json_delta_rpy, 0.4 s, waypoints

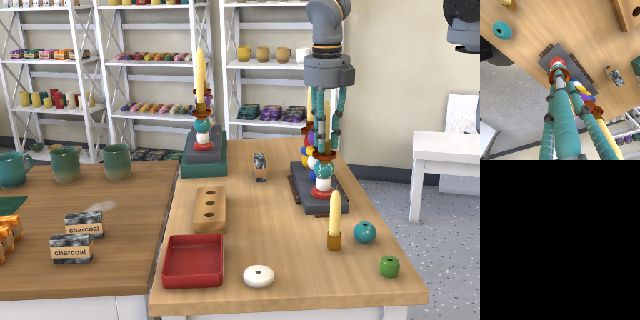R 523 66 157, 0 0 -100, 62 78 0, 29. Base. Camera -155 914 519, 71 -62 -35, -66 -75 -3

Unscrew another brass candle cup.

{"arm": {"position": {"x": -1.2, "y": 0.1, "z": -0.1}, "rotation": {"roll": 0.0, "pitch": 0.4, "yaw": -45.2}, "grip": 0.28}, "base": {"forward": -0.1, "left": 0.2, "turn_left": 0.0}}
